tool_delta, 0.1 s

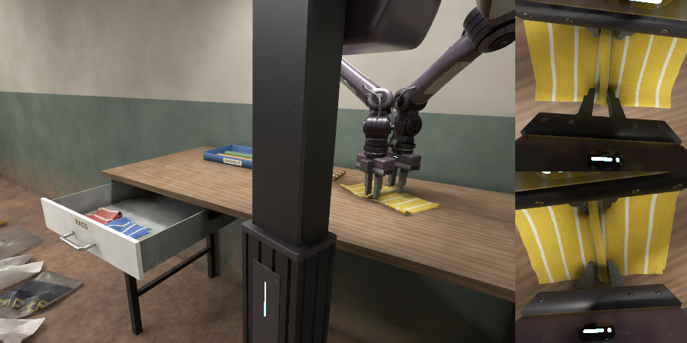R 456 332 940, -5 100 -2, -44 0 90, 24. L 363 332 894, 5 100 2, 45 0 -90, 24. Base. Camera 1202, 0 28 96, 100 0 0

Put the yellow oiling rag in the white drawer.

R500502500500500500500 L500498501500500500500
